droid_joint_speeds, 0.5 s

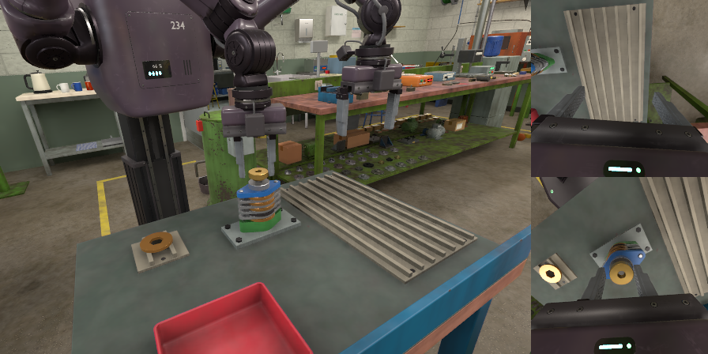R joints 131 2 -132 103 -43 32 -134, 448 -5 1013, 0 0 -100, 61 79 0, 45. L joints 126 32 -131 89 -71 31 119, 544 225 1068, 0 0 -100, 38 93 0, 110. Torso joints 767. Base. Camera 844 -336 1219, -68 61 -40, 68 73 -4

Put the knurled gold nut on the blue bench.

[-0.26, 0.16, 0.30, -0.05, -0.43, -0.17, 1.88, 0.59, 0.00, 0.01, 0.00, 0.01, 0.00, -0.01, 0.00, 0.00, 0.002, 0.000, 0.000, 0.000]
